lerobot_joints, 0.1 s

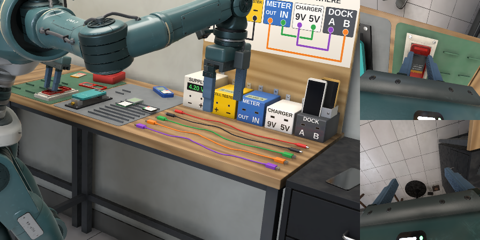R joints 97 86 -83 101 -87 104 -103, 376 -481 262, -1 0 -100, 89 46 -1, 110. L joints 75 100 -106 114 -96 71 -137, 232 478 40, -19 -3 -98, -48 87 6, 31. Torso joints 418. Base. Camera -220 -1442 594, 43 84 -32, 90 -44 6
{"right_j1.pos": 97.0, "right_j2.pos": 86.2, "right_j3.pos": -82.9, "right_j4.pos": 100.8, "right_j5.pos": -86.7, "right_j6.pos": 104.2, "right_j7.pos": -102.6, "right_grip.pos": 100, "left_j1.pos": 74.8, "left_j2.pos": 100.0, "left_j3.pos": -106.0, "left_j4.pos": 113.6, "left_j5.pos": -95.8, "left_j6.pos": 70.8, "left_j7.pos": -136.7, "left_grip.pos": 28, "t1.pos": 418.1, "forward.pos": 0.0, "left.pos": 0.0, "turn_left.pos": 0.0}

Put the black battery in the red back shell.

{"right_j1.pos": 96.9, "right_j2.pos": 86.1, "right_j3.pos": -82.9, "right_j4.pos": 100.7, "right_j5.pos": -86.7, "right_j6.pos": 104.2, "right_j7.pos": -102.5, "right_grip.pos": 100, "left_j1.pos": 74.3, "left_j2.pos": 99.3, "left_j3.pos": -106.6, "left_j4.pos": 113.0, "left_j5.pos": -96.0, "left_j6.pos": 69.7, "left_j7.pos": -136.6, "left_grip.pos": 24, "t1.pos": 418.2, "forward.pos": 0.0, "left.pos": 0.0, "turn_left.pos": 0.0}
